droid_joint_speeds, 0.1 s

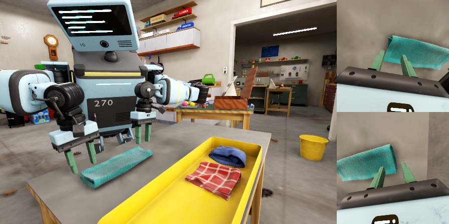R joints 125 40 -99 99 95 -78 36, 525 -172 66, -6 11 -99, 38 -92 -12, 45. L joints 109 28 -83 119 76 -90 118, 422 53 66, 5 -11 -99, 47 -87 12, 45. Torso joints 295. Base. Camera 1040 -161 302, -86 47 -18, 48 87 -2

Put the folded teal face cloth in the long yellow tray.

[0.00, 0.00, 0.00, 0.00, 0.00, 0.00, 0.00, 0.59, 0.00, 0.00, 0.00, 0.00, 0.00, 0.00, 0.00, 0.59, 0.000, 0.000, 0.000, 0.00]
